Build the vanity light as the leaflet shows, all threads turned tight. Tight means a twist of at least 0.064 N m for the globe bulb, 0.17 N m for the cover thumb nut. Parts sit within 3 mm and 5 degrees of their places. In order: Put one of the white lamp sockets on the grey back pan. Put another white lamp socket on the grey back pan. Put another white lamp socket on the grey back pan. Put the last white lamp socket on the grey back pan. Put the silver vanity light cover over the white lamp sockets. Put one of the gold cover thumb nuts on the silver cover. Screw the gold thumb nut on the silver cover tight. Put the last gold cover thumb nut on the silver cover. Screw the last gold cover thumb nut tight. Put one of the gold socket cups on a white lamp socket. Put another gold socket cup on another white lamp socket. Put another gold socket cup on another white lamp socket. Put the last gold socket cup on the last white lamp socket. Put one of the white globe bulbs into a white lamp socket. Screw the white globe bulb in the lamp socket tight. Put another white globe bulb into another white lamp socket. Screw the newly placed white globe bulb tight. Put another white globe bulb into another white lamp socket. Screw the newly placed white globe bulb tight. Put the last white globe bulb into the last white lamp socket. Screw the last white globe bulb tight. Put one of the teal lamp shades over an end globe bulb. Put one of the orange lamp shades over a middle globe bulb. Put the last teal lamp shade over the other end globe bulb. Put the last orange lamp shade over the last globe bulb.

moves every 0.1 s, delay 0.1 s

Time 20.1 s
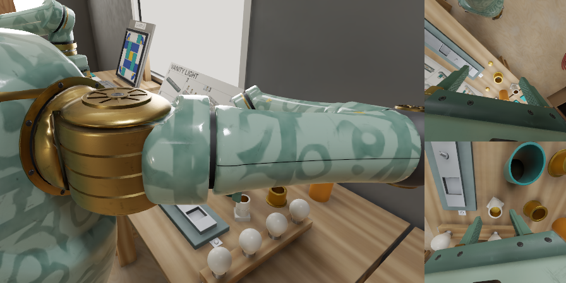C528 R522606381500600500560500580060e558537319 L401571436500600499407500537110e332529421

hold
R499507500
R498516501
R498523501
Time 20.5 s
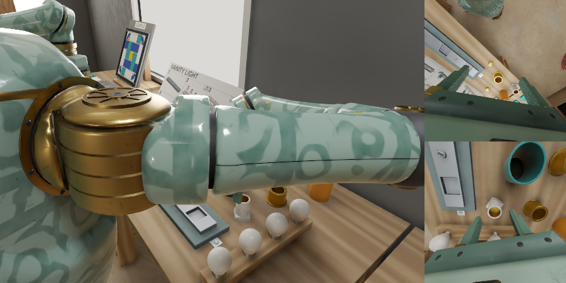C528 R522607381501600500560500580060e558537320 L401571436500600499407500537110e332529421

R499525501501500500500
R500522500
R500516499500500500460
R499508499500500500460
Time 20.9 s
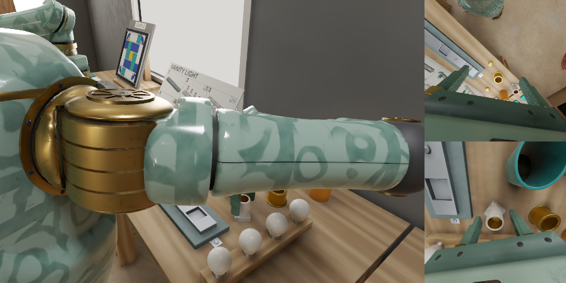C528 R522617381500600500560500580060e557542321 L401571436500600499407500537110e332529421

R500502500501500500460
R500500500501500500490
R500499500500500500490
R500492499500500500490
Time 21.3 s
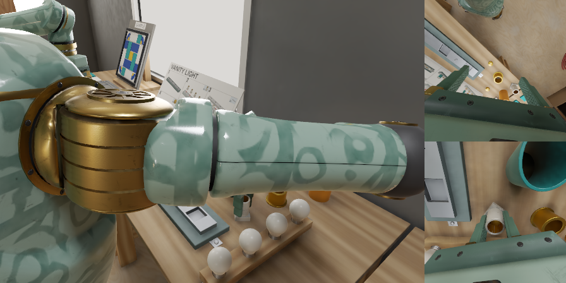C528 R522619381500600500560500580033e557543322 L401571436500600499407500537110e332529421

R498482499500499500500
R487471497500493500500
R475466495500486500500
R462470493500477500500
